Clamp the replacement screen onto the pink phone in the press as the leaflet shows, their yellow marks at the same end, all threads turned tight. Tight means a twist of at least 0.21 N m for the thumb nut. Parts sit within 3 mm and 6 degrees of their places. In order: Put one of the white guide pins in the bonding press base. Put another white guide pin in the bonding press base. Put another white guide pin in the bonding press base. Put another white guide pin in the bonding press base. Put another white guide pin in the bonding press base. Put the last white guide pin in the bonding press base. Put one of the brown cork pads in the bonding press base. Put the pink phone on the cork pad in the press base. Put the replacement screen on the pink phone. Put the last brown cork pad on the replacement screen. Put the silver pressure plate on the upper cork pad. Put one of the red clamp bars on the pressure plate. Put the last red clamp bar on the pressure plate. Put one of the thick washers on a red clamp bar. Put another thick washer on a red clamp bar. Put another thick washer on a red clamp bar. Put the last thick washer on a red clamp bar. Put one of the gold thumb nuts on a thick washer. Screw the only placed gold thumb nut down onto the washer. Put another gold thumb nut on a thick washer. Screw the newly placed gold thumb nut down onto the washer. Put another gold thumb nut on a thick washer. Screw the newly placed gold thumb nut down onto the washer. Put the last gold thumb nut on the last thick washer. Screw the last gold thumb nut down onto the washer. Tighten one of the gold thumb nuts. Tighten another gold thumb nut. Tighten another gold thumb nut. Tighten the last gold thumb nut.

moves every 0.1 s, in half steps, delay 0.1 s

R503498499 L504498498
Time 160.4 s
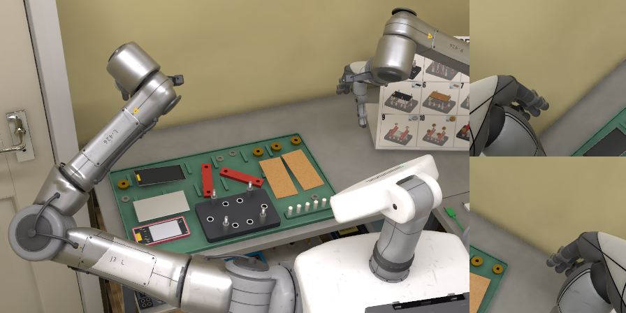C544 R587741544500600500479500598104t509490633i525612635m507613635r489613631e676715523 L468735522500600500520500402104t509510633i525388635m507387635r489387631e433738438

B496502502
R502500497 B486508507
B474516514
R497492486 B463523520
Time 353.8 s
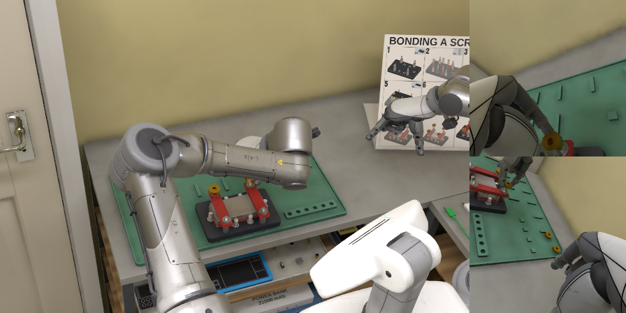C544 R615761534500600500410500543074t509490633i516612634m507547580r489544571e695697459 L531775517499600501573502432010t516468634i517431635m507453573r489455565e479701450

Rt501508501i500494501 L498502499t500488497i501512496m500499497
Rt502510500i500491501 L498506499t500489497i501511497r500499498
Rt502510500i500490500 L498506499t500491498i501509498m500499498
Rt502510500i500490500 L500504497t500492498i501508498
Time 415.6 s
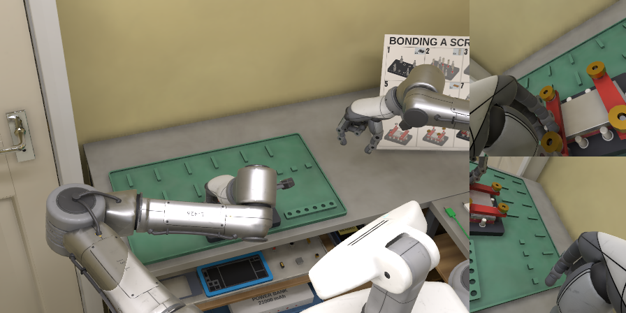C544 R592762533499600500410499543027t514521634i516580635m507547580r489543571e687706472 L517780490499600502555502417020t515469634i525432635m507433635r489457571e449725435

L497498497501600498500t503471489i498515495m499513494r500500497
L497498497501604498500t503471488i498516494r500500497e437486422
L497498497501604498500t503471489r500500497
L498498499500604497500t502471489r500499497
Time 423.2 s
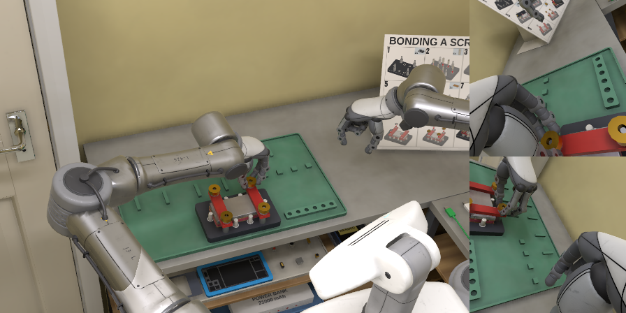C544 R592761533499600500410499543027t514521634i516580635m507547580r489543571e687706472 L531780518501600502423502436017t516467634i527434636m507434635r489455561e452714436

L498496499498534499500t502470488i496518493r500499499
L500496497500510500500t502470488m499514494
Lt502470488
Lt502470488
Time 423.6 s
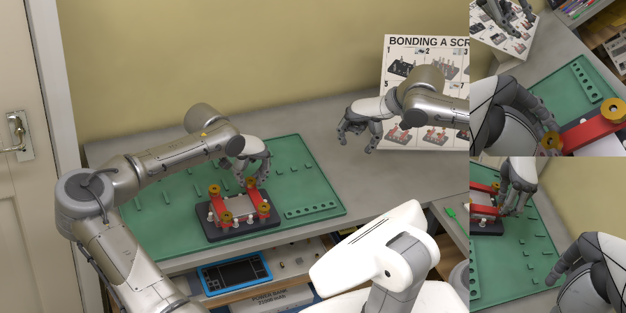C544 R592762533499600500410499543027t514521634i516580635m507547580r489543571e687706472 L531780518502600501411502455017t516467634i527434636m506434635r489454560e453719438

Lt502470488
Lt502470488
Lt502470488
L500494497t502470488
Lt502470488
Lt502470488
Lt502470488
L500496497500506500500t502466486i496520492m500516493
L498496499500536500500t503460482i495524490m500519491
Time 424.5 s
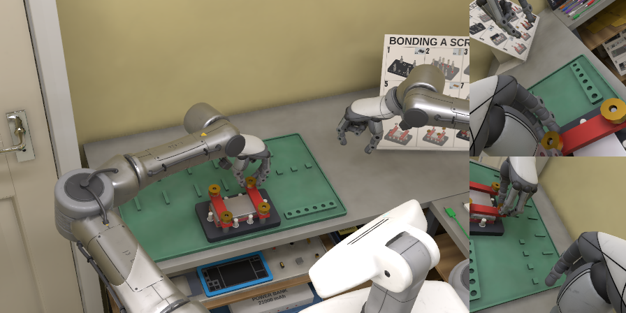C544 R592761533499600500410499543027t514521634i516580635m507547580r489543571e687706472 L531780518502600501411502455017t516467634i526434636m506434635r489454560e453719438

L498496499500566500500t503459480i495524489m500519490
L500496497500556500500t503459480
Lt503459480
L500496497500506500500t503459480
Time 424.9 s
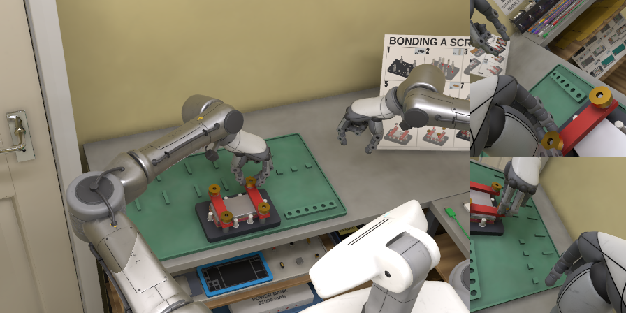C544 R592762533499600500410499543027t514521634i516580635m507547580r489543571e687706472 L531780518502600501401502486017t516467634i524433636m506435635r489454560e458725443

Lt503459480
L498496496500506500500t503459480
L500496497500538500500t503459480
L500496497502570501500t502460480i498526488
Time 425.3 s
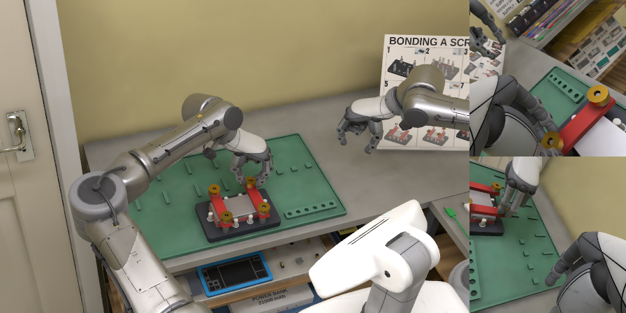C544 R592761533499600500410499543027t514521634i516580635m507547580r489543571e687705472 L531780518502600500400502492017t516467634i524432636m506434635r489454560e461726445

L500496497500556500500t502460480
L501496496500524500500t502460481i494524489
Lt502460481i488519492m499520490
L499496494500504500500t502460481m499519490
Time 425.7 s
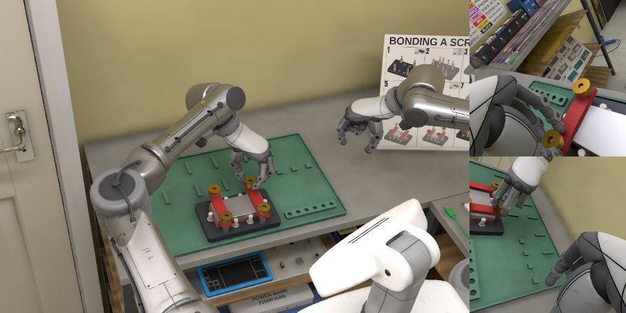C544 R592762533499600500410499543027t514521634i516580635m507547580r489543571e687705472 L531780518502600500402502522015t516466634i530436635m506434635r489454560e468728448

Lt502460481i493523490m500520490
L501496498500506500500t502461481i495525489m502520489
L501496498502536501500t502461481
L500496497502568501500t502460481m500520490e591494541
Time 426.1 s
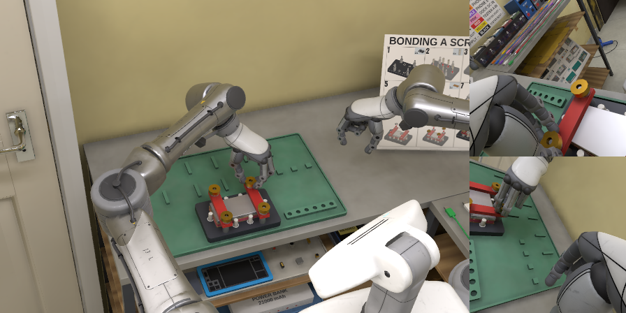C544 R592761533499600500410499543027t514521634i516580635m507547580r489543571e687706472 L531780517502600500404502527018t516467634i525434636m509432635r489454560e471729450

L500496500500556500500t502459481i497523490m494521490
Lt502458481
Lt502459480i497525489
Lt502459480m498517491
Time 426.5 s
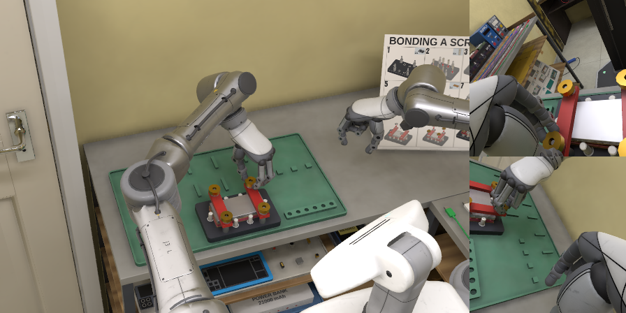C544 R592762533499600500410499543027t514521634i516580635m507547580r489543571e687706472 L531779518503600499416503554017t516468634i526433636m507436634r489454560e480728454

Lt501466486i494520492m499514493
Lt500487497i493503499m500506498
L500496497502498501500t500501500i497496501m501501500
L500496497502494501500t500501500i498497501m501501500
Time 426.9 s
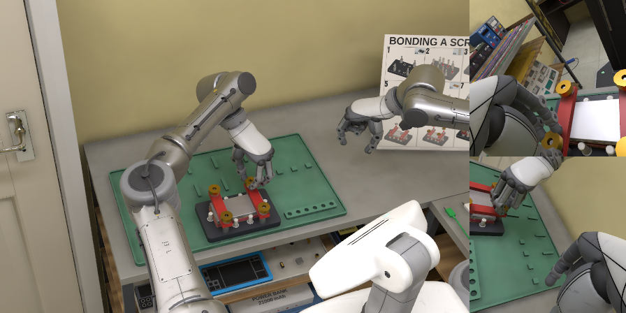C544 R592761533499600500410499543027t514521634i516580635m507547580r489543571e687706472 L531779518502600499416502555016t516467634i529436635m506434635r489454560e480727454

L498498499500494500500i499498500m501501499
L497498497500494500500t500500499i499499500m500500499
L498494496t500502500i499498500m500499499
L497488495500498500500t499505500i499494499m500494499r500501503
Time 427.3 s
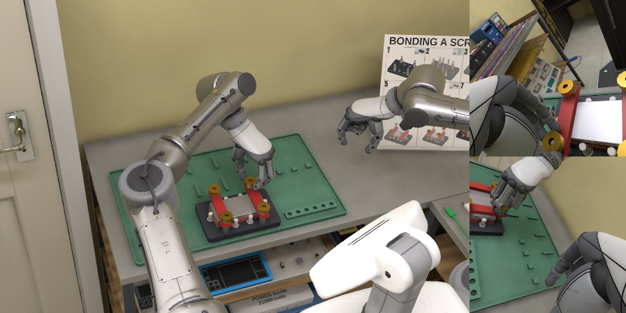C544 R592762533499600500410499543027t514521634i516580635m507547580r489543571e687706472 L531779518502600499414502551022t515470634i528431636m507432635r489454560e479727454

L498480496t499507501i498490499m500490500r500502506
L500472497t499504500i499494499m500491500r500502508
L500468497500494500500m500496501r500502507
L498476496500462500500r500501505
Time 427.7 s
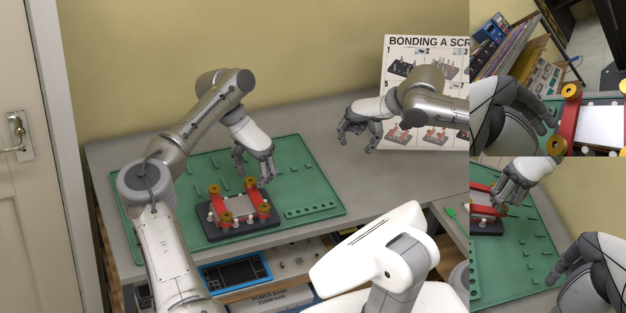C544 R592761533499600500410499543027t514521634i516580635m507547580r489543571e687706472 L531775518502600499414502550037t514476634i526423635m507422635r489456567e478725453

L497490497500424500500m500501500e416490460
L494498495501406498500e403484451
L497498495503406497500e412476446
L502498494501438496500
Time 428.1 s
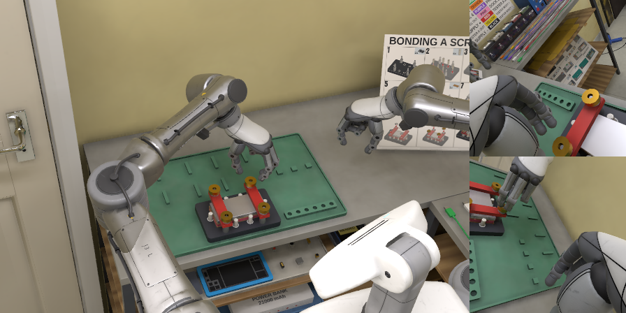C544 R592761533499600500410499543027t514521634i516580635m507547580r489543571e687706472 L530773518501600500400501498036t514476634i526423635m507423635r489457571e460720443

hold
L501500498501496498500
hold
hold
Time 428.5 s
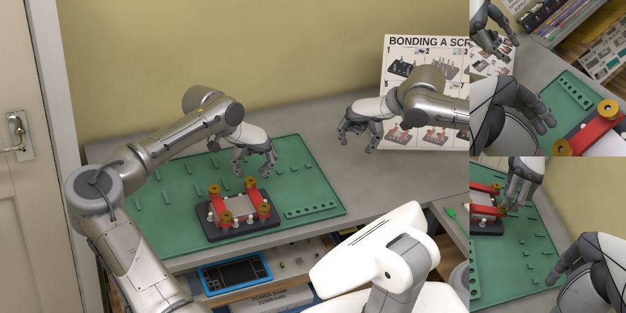C544 R592762533499600500410499543027t514521634i516580635m507547580r489543571e687706472 L531773518502600501402502479036t514476634i526423635m507423635r489457571e457720441

hold
hold
hold
hold
hold
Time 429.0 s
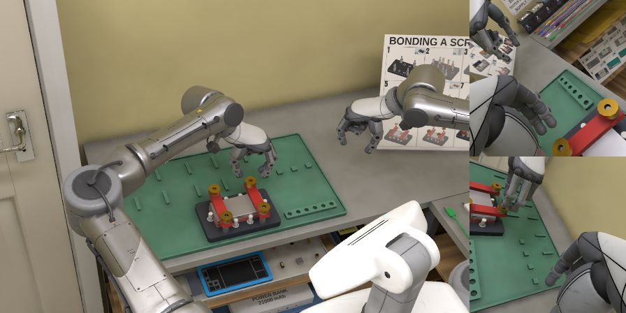C544 R592762533499600500410499543027t514521634i516580635m507547580r489543571e687706472 L531773518502600501402502479036t514476634i526423635m507423635r489457571e457720441

L498498496
Le503524505
Le502550504
Re495502506 Le506564505
Le509564505
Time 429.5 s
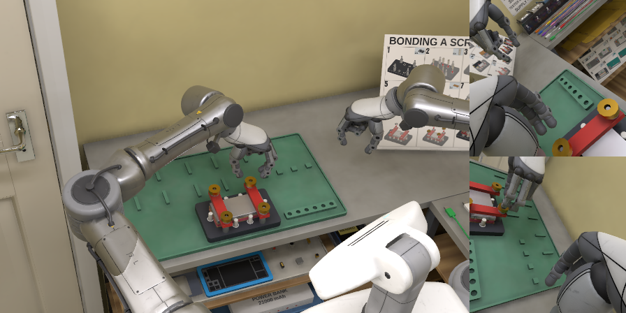C544 R592761533499600500410499543027t514521634i516580635m507547580r489543571e687706472 L531773518502600501402503479036t514476634i526423635m507423635r489457571e457728441

hold
L500500497
hold
hold
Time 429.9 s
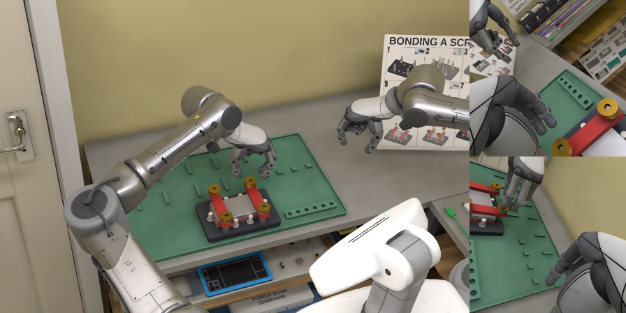C544 R592762533499600500410499543027t514521634i516580635m507547580r489543571e687705472 L531773518502600501402503479036t514476634i526423635m507423635r489457571e457732442

L497498497499458502500
L497498497499418502500e459494469
L498498493501404498500
L501498493503402500500
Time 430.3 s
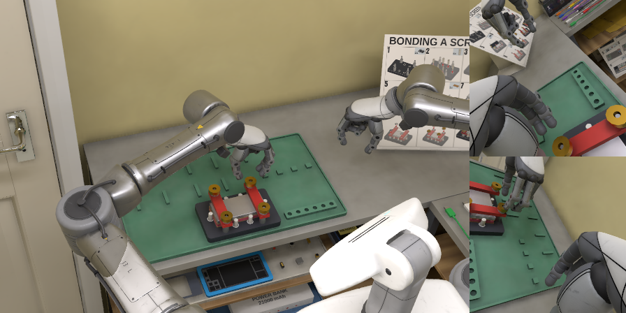C544 R592762533499600500410499543027t514521634i516580635m507547580r489543571e687706472 L530773518501600501418501443036t514476634i526423635m507423635r489457571e451731437

L503498497503402500500
L504500498501400498500
L501500498501400498500
L500498497502400501500
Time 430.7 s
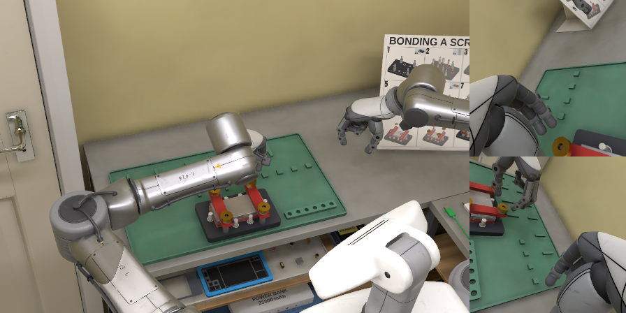C544 R592761533499600500410499543027t514521634i516580635m507547580r489543571e687706472 L531773518501600501477502403036t514476634i526423635m507423635r489457571e454733439

L500496497502402501500
L498498496502406501500
L482498490500428503500
L463498485500452503500e514484509
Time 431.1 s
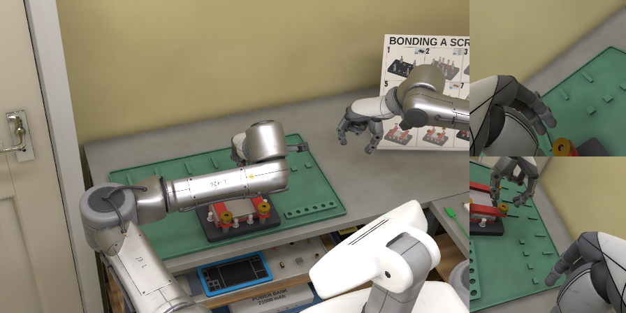C544 R592761533499600500410499543027t514521634i516580635m507547580r489543571e687706472 L531773517501600502540502408036t514476634i526423635m507423635r489457571e464735446

L445498478500456503500e491456498
L436498474499452502500e484442494
L438498475499454502500e486442491
Re493498505 L445494478500458500500e491442492
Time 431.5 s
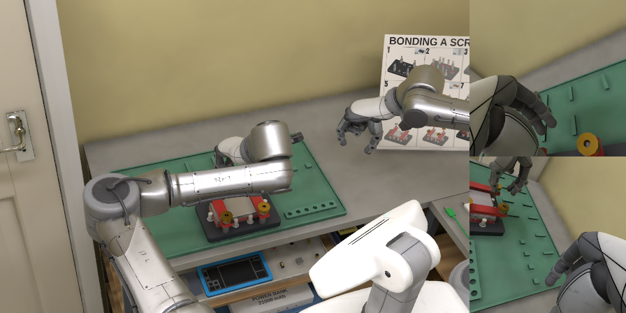C544 R592761533499600500410499543027t514521634i516580635m507547580r489543571e687706472 L518773513499600502573502432036t514476634i526423635m507423635r489457571e462724445

L457496483500466500500e495450493
L467496486499476502500e498462496
L482498490497488500500e503482500
Le504490501
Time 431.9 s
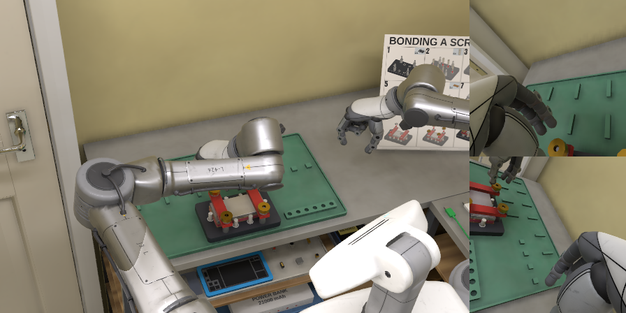C544 R592761533499600500410499543027t514521634i516580635m507547580r489543571e687705472 L511773510498600502586503449036t514476634i526423635m507423635r489457571e461717444

L498498499
hold
L500502497
L500514497e503498503
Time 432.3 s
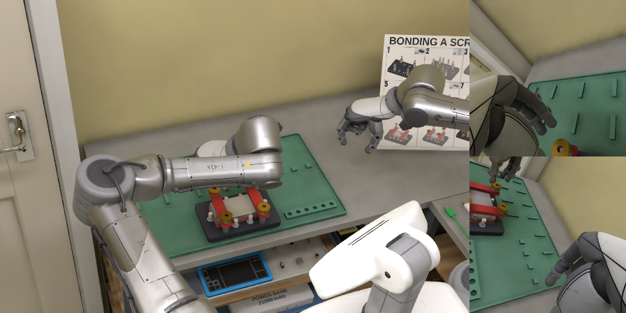C544 R592761533499600500410499543027t514521634i516580635m507547580r489543571e687705472 L510773510498600501587502450036t514476634i526423635m507423635r489457571e461715444

L500526497e509490505
L500526497e509496505
L500524497t500499500m500501500
L498512499t501496500i500503500m500504500
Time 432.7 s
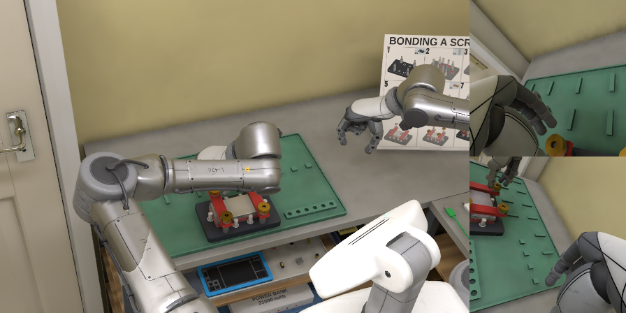C544 R592762533499600500410499543027t514521634i516580635m507547580r489543571e687705472 L510778510498600501587502450036t514476634i526423635m507423635r489457571e462715444

Lm500504500
L500498497500502500500t501496500i500503500m500505500
L500498497500504500500t500497500i500503500m500505500
Lt500497500i500503500m500505500
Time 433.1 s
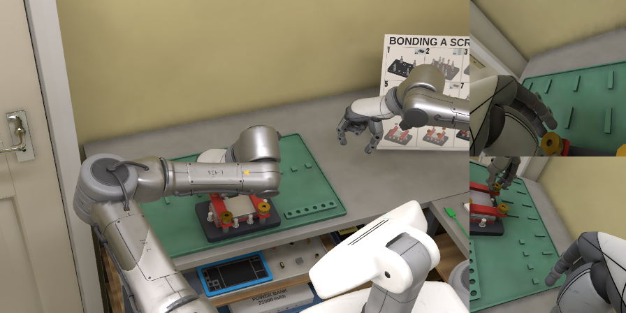C544 R592761533499600500410499543027t514521634i516580635m507547580r489543571e687705472 L510779510498600501586502450029t515472634i526426635m507427635r489457571e462715444

L500498497500502500500t500500501i500503500m500505500
L500498497502504501500t500502500i500503500m500505500
L498498496502510501500i500503501m499500500
L498498496500542500500i500503501
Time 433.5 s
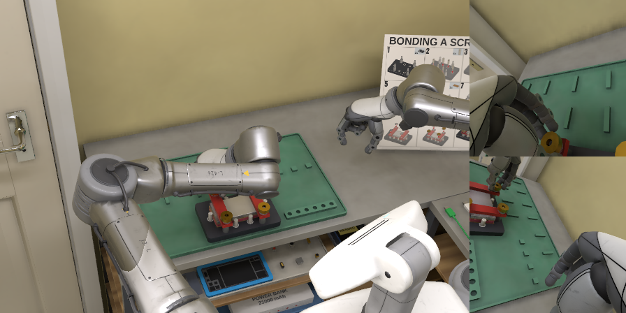C544 R592762533499600500410499543027t514521634i516580635m507547580r489543571e687705472 L510779510498600501584503447024t515472634i526430635m507432636r489457571e461715443

L500500497498578499500i500505500e442496457
L498500496500596497500i500507499
L497498495501602498500t500495499i499504499m500503499
L498498496501602498500t502482496i498509497m500509497r500499498e437498438
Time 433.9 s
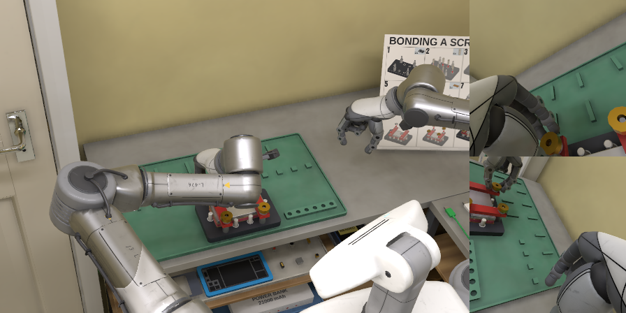C544 R592761533499600500410499543027t514521634i516580635m507547580r489543571e687705472 L510780510498600501550502414024t515473634i526434636m506431636r489457571e451714436

L498498496501600498500t503472491i497514495m500514494r500500497
L498496496500600497500t503470488i497516493m500514493r500500497
L497496497500598497500t503470489i497518493m499516493r500500497
L497496497500588497500t503471489r500500497e503448490
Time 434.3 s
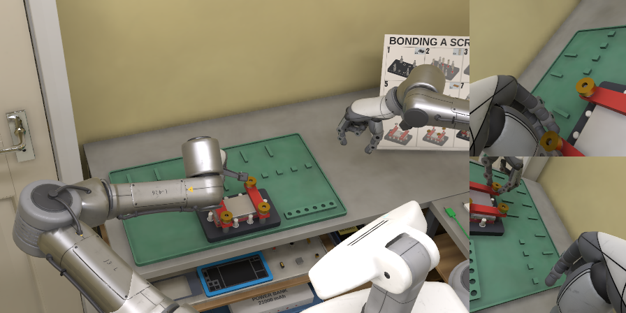C544 R592761533499600500410499543027t514521634i516580635m507547580r489543571e687705472 L510780510499600501477501403018t516468633i526434635m507433635r489457568e440712424

L496496499501578498500t503471489r500500497
L497496500501572498500t502471489r500499497e509512515
L497496500501576498500t502471489r500499497e499580520
L496496499500580497500t502470488r500499497e509596530
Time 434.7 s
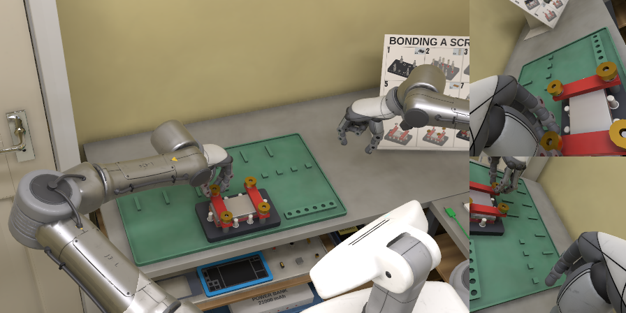C544 R592761532499600500410499543027t514521634i516580635m507547580r489543571e687705472 L510780510500600501421501439018t516468634i526435635m505434635r489456564e440712425

L497496497500556497500t502470488
L498496499498524499500t502471489r500499498
Lt502471489r500498499
L498496499500500500500t502471489
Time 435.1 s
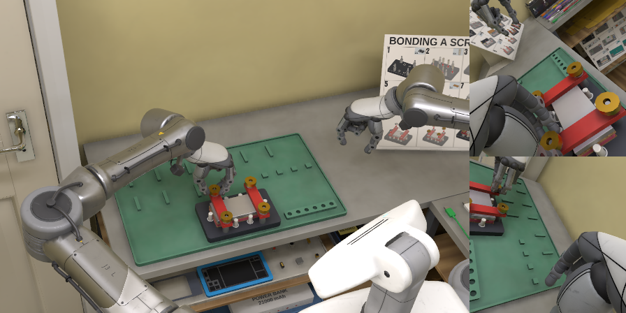C544 R592762533499600500410499543027t514521634i516580635m507547580r489543571e687705472 L510780510502600501405502467018t516468633i526435636m505433635r489455561e442720428

Lt502471489
L498496499500502500500t502468487i496519493m500517492
L498496499500532500500t504461482i496523490m500520489
L498496499500566500500t504460481i496523490m500521489
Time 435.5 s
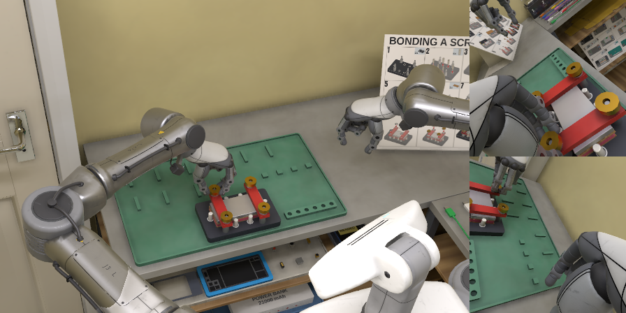C544 R592761533499600500410499543027t514521634i516580635m507547580r489543571e687705472 L510780510502600501404502471017t516468633i526435636m505433635r489453560e443721429

L498496499500558500500t504460481
Lt503461481m501518491
L501496496500506500500t503461481i491522490m502516492
Lt503461481i491523490
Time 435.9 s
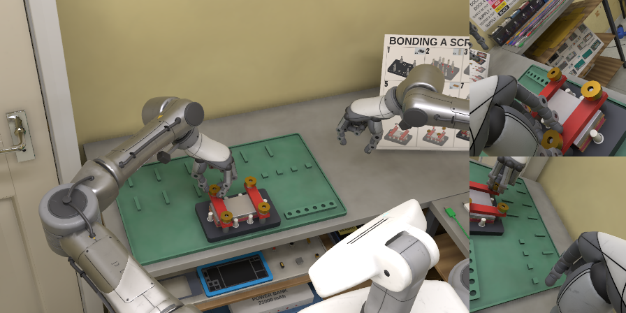C544 R592762533499600500410499543027t514521634i516580635m507547580r489543571e687705472 L510780510502600500400502501014t516466633i531436635m504437634r489453560e448725434

L499496494t504461481i491523489
L499496494500500500500t503466485i492520491m500515493
L499496494500498500500t501485495i496508497m500506497
L499496494500496500500t500501500i501501500m500501500
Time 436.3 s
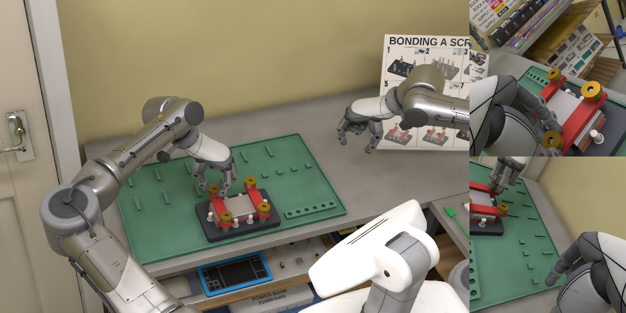C544 R592762533499600500410499543027t514521634i516580635m507547580r489543571e687705472 L510780510502600500400502502015t516467633i529435636m505436634r489453560e448725434

L501496496500496500500i501500500m501500500
L500496497500496500500i501500500m500500499
L498496496500496500500t500499499i500499499m500499499
L498494496500496500500t500500499i500498499m500498499
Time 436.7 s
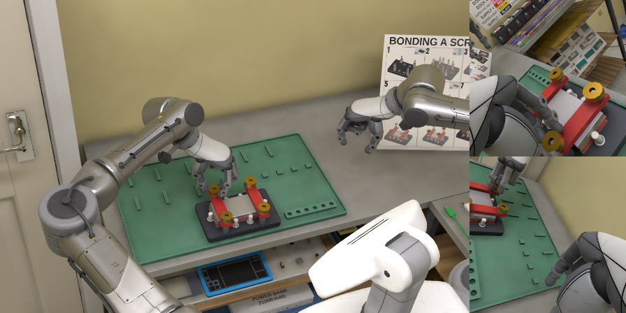C544 R592761533499600500410499543027t514521634i516580635m507547580r489543571e687705472 L510779510502600500400502499019t515470634i531434636m505434634r489453560e447724434

L498488496500496500500t499504499i500493499m500494500r500501502
L500482497t499508500i498489500m501489500r500502505
L500474497t499506501i497491501m502489501r500501506e505486504
L500468497500498500500t500502501i496496501m501495501r500501506e505482504
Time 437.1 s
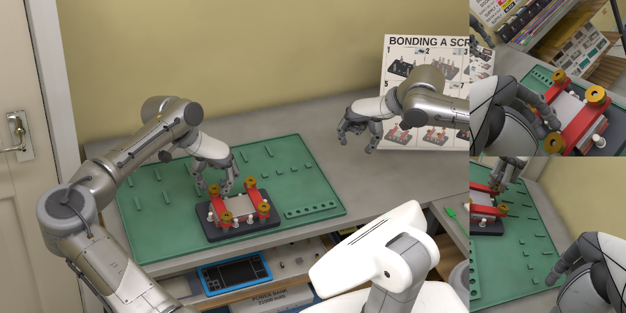C544 R592761533499600500410499543027t514521634i516580635m507547580r489543571e687705472 L510777510502600500400502496030t515473633i530427635m505427634r489454563e447723433

L498476496500470500500m501500501r500501505e484474482
L498490496500434500500r500502504
L497496497502414501500
L498498496502410501500
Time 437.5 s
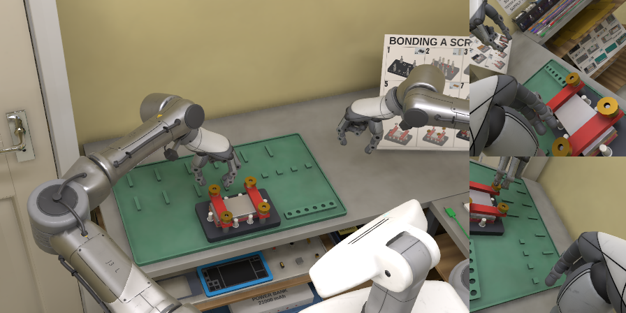C544 R592762533499600500410499543027t514521634i516580635m507547580r489543571e687705472 L510773510501600500404501473036t514476634i526423636m507423635r489456570e443717429

L501498496501412498500
L501498496503418497500e488484480
L501498496503418500500
L501500496503412500500
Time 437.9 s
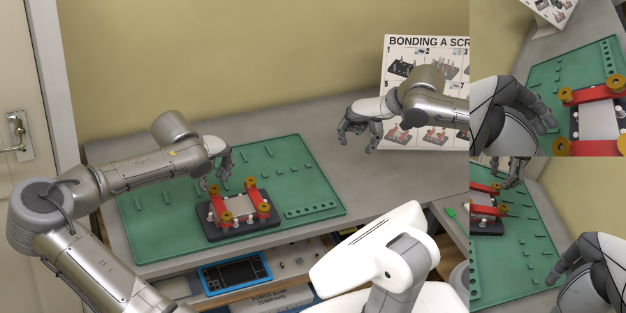C544 R592762533499600500410499543027t514521634i516580635m507547580r489543571e687705472 L510773510500600501446501416036t514475634i526423636m507423636r489457571e439709421

L503498497503410500500
L503498500503410500500
L516498493502424501500
L539498480502444501500
